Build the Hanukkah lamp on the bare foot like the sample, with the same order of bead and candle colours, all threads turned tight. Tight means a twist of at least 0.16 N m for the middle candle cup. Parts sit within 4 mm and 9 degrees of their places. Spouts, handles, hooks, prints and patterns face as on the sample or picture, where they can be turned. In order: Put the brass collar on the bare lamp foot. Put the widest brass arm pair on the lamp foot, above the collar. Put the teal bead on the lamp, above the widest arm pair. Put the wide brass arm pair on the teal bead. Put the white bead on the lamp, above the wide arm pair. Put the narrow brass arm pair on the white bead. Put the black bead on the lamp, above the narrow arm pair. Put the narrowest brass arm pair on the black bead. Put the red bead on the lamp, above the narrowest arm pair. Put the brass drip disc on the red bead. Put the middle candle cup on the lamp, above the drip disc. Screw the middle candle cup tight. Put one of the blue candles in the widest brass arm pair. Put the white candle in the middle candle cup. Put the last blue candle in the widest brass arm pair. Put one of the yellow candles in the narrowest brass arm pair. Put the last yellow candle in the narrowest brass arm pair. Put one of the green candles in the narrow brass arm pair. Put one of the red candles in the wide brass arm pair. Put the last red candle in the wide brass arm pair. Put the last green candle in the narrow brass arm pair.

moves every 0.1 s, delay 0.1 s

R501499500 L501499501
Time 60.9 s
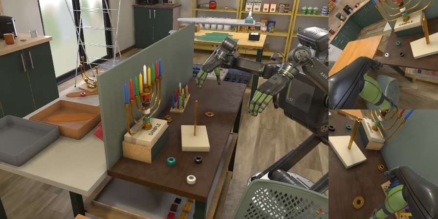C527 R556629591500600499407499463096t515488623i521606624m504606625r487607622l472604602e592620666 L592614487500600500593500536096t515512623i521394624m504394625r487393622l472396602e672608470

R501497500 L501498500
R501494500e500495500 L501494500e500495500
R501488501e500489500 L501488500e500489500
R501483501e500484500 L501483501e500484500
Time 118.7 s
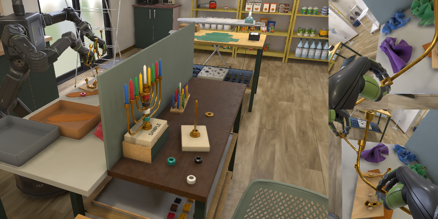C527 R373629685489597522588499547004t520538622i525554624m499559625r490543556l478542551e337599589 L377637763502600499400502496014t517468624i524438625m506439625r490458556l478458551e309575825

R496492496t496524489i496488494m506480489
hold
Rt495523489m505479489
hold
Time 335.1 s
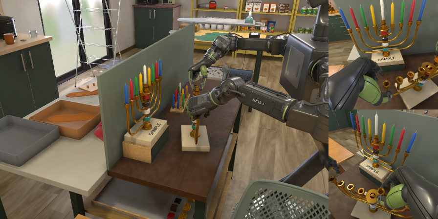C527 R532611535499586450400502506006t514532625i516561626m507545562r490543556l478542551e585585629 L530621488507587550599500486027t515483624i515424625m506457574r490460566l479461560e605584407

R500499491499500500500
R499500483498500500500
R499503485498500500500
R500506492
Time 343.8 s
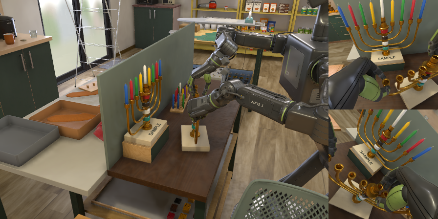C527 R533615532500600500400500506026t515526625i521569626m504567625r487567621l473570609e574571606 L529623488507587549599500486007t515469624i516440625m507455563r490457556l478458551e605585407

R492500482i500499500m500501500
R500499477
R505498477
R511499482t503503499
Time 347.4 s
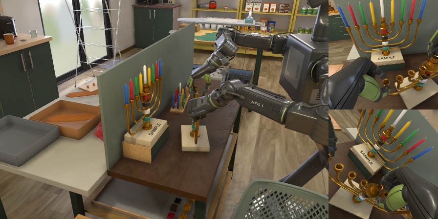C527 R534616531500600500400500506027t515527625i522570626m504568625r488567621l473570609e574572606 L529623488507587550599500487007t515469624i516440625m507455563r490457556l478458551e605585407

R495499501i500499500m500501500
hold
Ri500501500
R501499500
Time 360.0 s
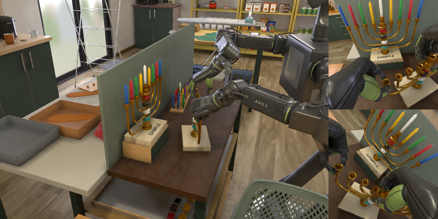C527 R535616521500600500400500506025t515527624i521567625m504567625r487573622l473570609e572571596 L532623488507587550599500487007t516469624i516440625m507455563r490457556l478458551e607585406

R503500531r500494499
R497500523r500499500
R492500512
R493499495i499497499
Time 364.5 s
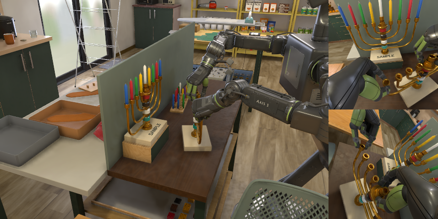C527 R533621528500600500423500437033t515524624i524571626m506572625r490540566l479539559e578578616 L533623488507587550599500487006t515469624i516440626m507455563r490457556l478458551e608584405

hold
L503498501
L504498501
hold
hold
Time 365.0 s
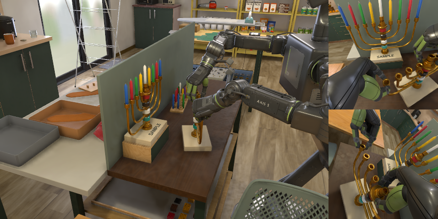C527 R533621528500600500423500436035t515522624i523572626m506572626r490540566l479539560e578578616 L534623488507587550599500487006t515469624i516440626m507455563r490457556l478458551e608584405

hold
R502501502t500505500i500494500m500495500 L502499501
R502503502
R502503502t500505500i500493500m500494500
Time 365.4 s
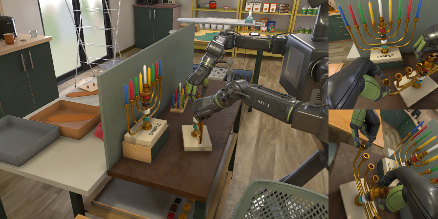C527 R533622528500600500423500436027t515526624i524567626m506569626r490540566l479539560e578579617 L534623488507587550599500487006t515469624i516440626m507455563r490457556l478458551e608584405

Rt500504500i500493500m500494500
Rt500504500i500493500m500494500
Rt500499500i500498499m500494500
Rt500507498i499494498m500497498
Rt501521493i498488496m500492495r500500497l500500498
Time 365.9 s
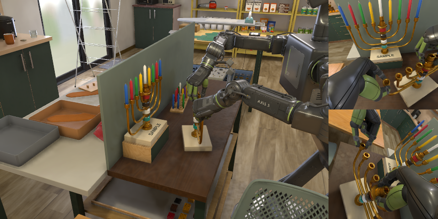C527 R533622528500600500423500436021t515527625i524563626m506563626r490540566l479539560e578579617 L534623488507587550599500487006t516469624i516440626m507455563r490457556l478458551e608584405

Rt503532488i497483494m500487493l501500497
Rr500500497
Rt503530488i497483494m499486494r500500497l501501497
Rt503531488
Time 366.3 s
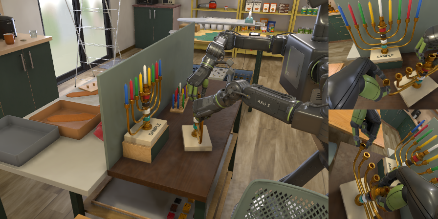C527 R534622529500600500423500436018t516529624i523562626m507562625r491540563l479539557e578579617 L534623488507587550599500487006t516469624i516440626m507455563r490457556l478458551e608584405

R501499501500502500500t503532487i498482494r500500497l500500498
R501499501500508500500t503532486i498482493m499485493r499500497l500500498
R501499501500515501500t503533486l500500498
R501498501500518501500t504534485i496482493m500485493r500501497l500501498
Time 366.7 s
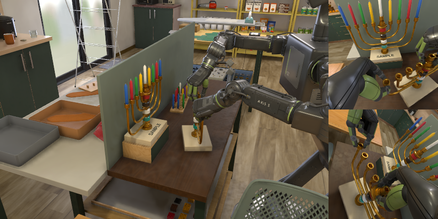C527 R534622528500600500416500446017t514530624i525561626m505562625r490540559l479540554e577578616 L534623488507587550599500487006t516469624i516440626m507455563r490457556l478458551e608584405

R501498501500518500500l500501498
R500498501500519500500
R501498501500519500500m499484492r499501499l500501499
R501498502501519500500
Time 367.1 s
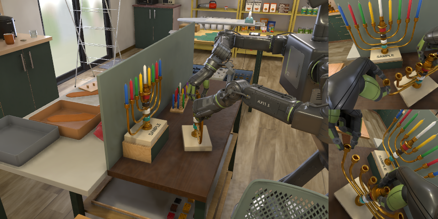C527 R534622528500600499404500471016t511530624i524561625m507563625r490541557l478541552e576577611 L534623488507587550599500487006t516469624i516440626m507455563r490457556l478458551e608584405

R501498502501519500500t510533485r500501499
R500498502500519501500
R501498502500518501500
R501498502500518500500
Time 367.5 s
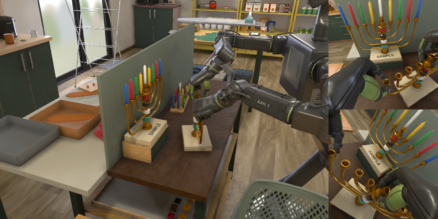C527 R534622528500600500400500498016t512530624i524561626m506563625r490542556l478542551e574576605 L534623488507587550599500487006t516469624i516440626m507455563r490457556l478458551e608584405

R500498502500517500500t511533485m499483492r499501500
R501498501501516500500
R501498501501514500500
R501498501500513500500
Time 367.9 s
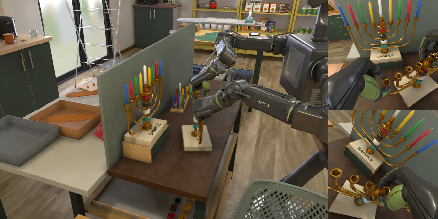C527 R534622528500600500402500520017t513530624i524561626m506563625r490543556l478542551e573576600 L534623488507587550599500487006t516469624i516440626m507455563r490457556l478458551e608584405

R501498501500512500500
R501498501500512500500 L502498501
R501498501500512500500t511534485i497482493
R501497501500512500500
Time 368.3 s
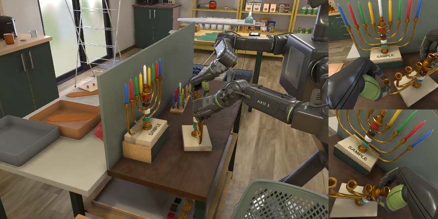C527 R533622528500600500408500539016t513530624i524561626m506563625r490543556l478542551e572576595 L534623488507587550599500487006t516469624i516440626m507455563r490457556l478458551e608584405

R501497501500512500500
R501498501500512501500t512534485
R501498501500512501500
R501497501500512500500
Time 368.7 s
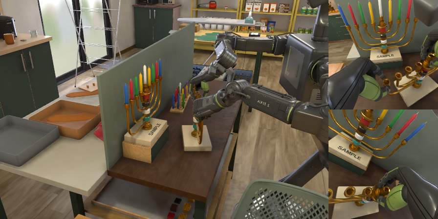C527 R533622528500600500415500552016t513530624i525560625m507563625r490543556l478542551e572576591 L534623488507587550599500487006t516469624i516440626m507455563r490457556l478458551e608584405

R501497501500512500500t513534484
R501497501500512500500
R502497501500512500500
R501497501500512500500
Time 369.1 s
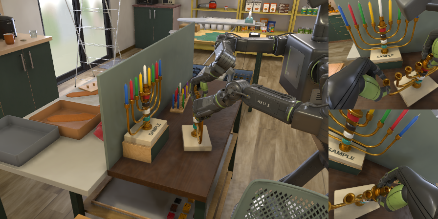C527 R533622528500600500425500566016t513530624i526560626m507563625r490543556l478542551e571576587 L534623488507587550599500487006t516469624i516440626m507455563r490457556l478458551e608584405

R501497501500511500500t513534484i495482492
R501497501500507500500
hold
hold
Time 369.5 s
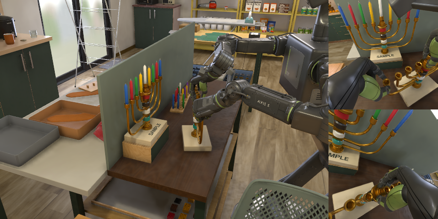C527 R533622528500600500434500575016t514530624i525560625m506563625r490543556l478542551e571577583 L534623488507587550599500487006t516469624i516440626m507455563r490457556l478458551e608584405

Rt510526490i497486495m499487495
R502497502500500501500t504509498i499495499m500495499 L503498501
R502497502500497501500t500499500i500501500m500501500e500493501
R501497501500492500500t500497500i500503500m500503500e501487506
R501497501500487500500t500496499i500505499m500505499e501484508 Le500500500
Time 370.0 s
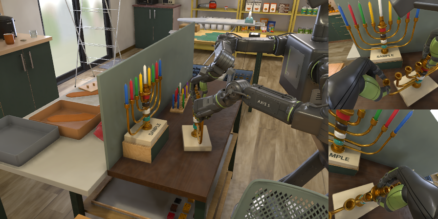C527 R533622528499600500431499572020t514528624i525562626m506564626r490543556l478542551e571575584 L534623488507587550599500487006t516469624i516440626m507455563r490457556l478458551e608584405

R502498501500484500500t501492499i499511499m500510499r500499502l500499501e501484511 L502498501
R501498502500482500500t501494500i499509500m500506500r500498506l501498505
R501500502500481499500i499505500r500499504l500499504 Lt499486496i502516494
R502498501500482499500t500500501l500499502 Lt499485495i503517493
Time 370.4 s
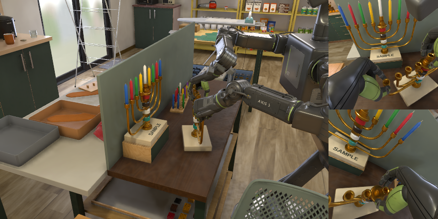C527 R533622529499600500415499553036t515521624i524572625m506573625r490541560l478540554e572569589 L535623488507587550599500487007t516469624i516440626m507455563r490457556l478458551e608584405

R502498501499482500500r500500502l500500502
R501498501499481500500 Lt500483495
R501498501500481500500r500500502
R501498501500482500500r500500502l501500502
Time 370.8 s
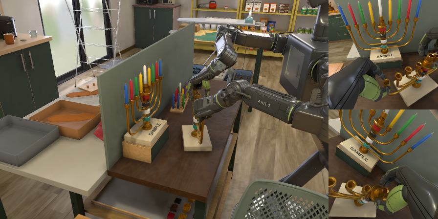C527 R533621529500600500404500527036t515521625i524572625m506572625r490541563l478540557e573568597 L534623488507587550599500487007t515470625i516441625m507455563r490457556l478458551e608584405

R501498501499483500500r500500502
R501498501499486500500r500500502
R502499501500490500500l500500501
R502499501500495500500r500499501
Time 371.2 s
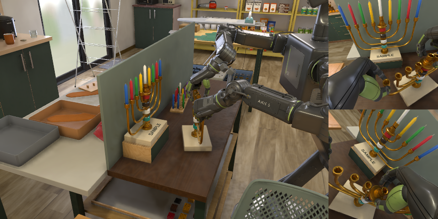C527 R533621528500600500400500503036t515521625i524572625m506572625r490541565l479540559e574568604 L535623488507587549599500487007t515470625i516441625m507455563r490457556l478458551e608584405

Rl500499501
hold
hold
R502501501t500506500i500496500m500495500
R502503500
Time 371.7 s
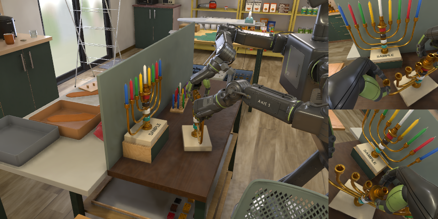C527 R533621529500600500400500502033t515523625i524571625m506571625r490540566l478539560e574568604 L534623488507587550599500487007t515470625i516441625m507455563r490457556l478458551e608584405

R502503500500499500500t500505500i500496500m500495500
R501500501t500505500i500496500m500495500
Rt500505500i500496500m500495500
Rt500500499i500496500m500495500
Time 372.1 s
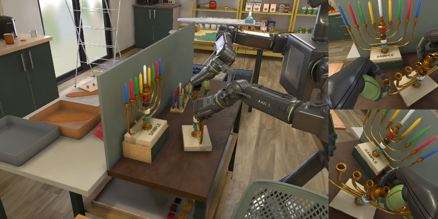C527 R534622528500600500400500501023t515528625i524566625m506565626r490540566l478539560e574569604 L535623488507587550599500487007t515470625i516441625m507455563r490457556l478458551e608584405

Rt500499499i500496500m500499499
Ri500496500m500500499
Ri500495500
Rt501508499i499498499m500495499
Rt502519495i498493497m499490497r500500497l501501498
Rt501517495i498494497m499492497l501501497 Lt501482494i503517493
